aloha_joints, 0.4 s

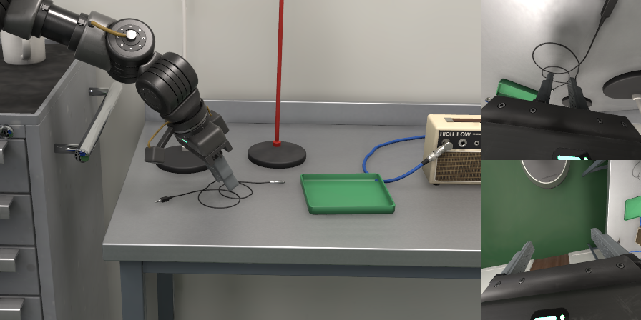R joints 121 -10 -103 88 -72 31 -170, 451 73 468, 0 0 -100, 0 100 0, 110. L joints -21 45 2 94 -25 -44 77, 367 570 28, 42 26 -87, -51 86 0, 29. Torso joints 917. Camera 402 -658 579, -1 92 -39, 100 1 1
[-0.366, 0.779, 0.030, 1.640, -0.435, -0.771, 1.335, 0.26, 2.119, -0.178, -1.792, 1.542, -1.259, 0.548, -2.968, 1.00, 0.917]

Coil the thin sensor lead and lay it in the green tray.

[-0.170, 0.825, 0.066, 1.523, -0.981, -0.781, 1.627, 0.36, 2.119, -0.177, -1.791, 1.544, -1.259, 0.547, -2.966, 1.00, 0.917]
